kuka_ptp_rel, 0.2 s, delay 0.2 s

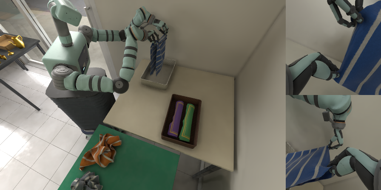R joints 87 27 -35 94 67 -86 34, 613 56 355, 52 9 -85, 50 78 38, 0, tips 7 35 103, 18 37 104, 2 47 106. L joints 71 37 -9 92 67 -90 21, 689 180 344, 51 2 -86, -73 55 -42, 0, tips 12 -32 105, 18 -43 106, 4 -43 106. Torso joints 176. Base. Camera 545 -745 838, -4 61 -79, 100 -2 -7

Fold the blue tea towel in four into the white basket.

R: PTP_REL {A1 -1.21, A2 0.20, A3 0.15, A4 -2.38, A5 -1.96, A6 4.14, A7 -4.55}
L: PTP_REL {A1 0.34, A2 -1.61, A3 -0.72, A4 -3.11, A5 -3.43, A6 4.61, A7 -2.29}
